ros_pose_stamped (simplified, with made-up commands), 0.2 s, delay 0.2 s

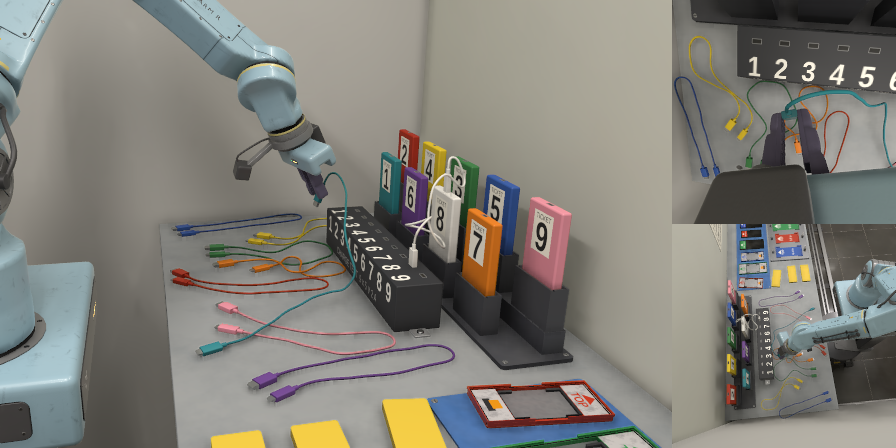R 520 299 926, 43 13 -89, 29 -96 0, 14. Base. Camera 254 -732 1212, 27 91 -31, 96 -27 3
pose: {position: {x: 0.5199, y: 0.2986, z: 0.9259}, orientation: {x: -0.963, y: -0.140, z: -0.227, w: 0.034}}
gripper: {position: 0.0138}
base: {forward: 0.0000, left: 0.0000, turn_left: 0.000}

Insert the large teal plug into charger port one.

pose: {position: {x: 0.5591, y: 0.3517, z: 0.9356}, orientation: {x: -0.936, y: -0.050, z: -0.349, w: 0.022}}
gripper: {position: 0.0000}
